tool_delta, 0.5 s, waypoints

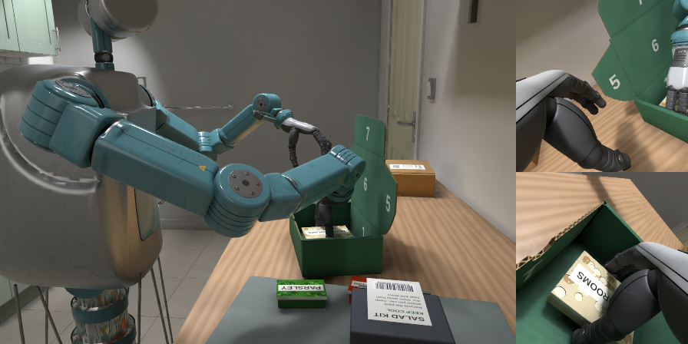R 151 362 897, 0 100 0, -4 0 100, 79, tips 15 0 125, 21 94 126, 4 94 126. L 138 210 1092, 12 93 -34, -91 24 34, 70, tips 15 -5 125, 21 -89 125, 4 -89 125. Base. Camera 1230, -1 21 98, 100 4 0

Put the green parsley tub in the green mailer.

R501489461500501500501t500500500i500500499m500500500 L500500500500500500499t500500500i500500500m500500500 B500500500
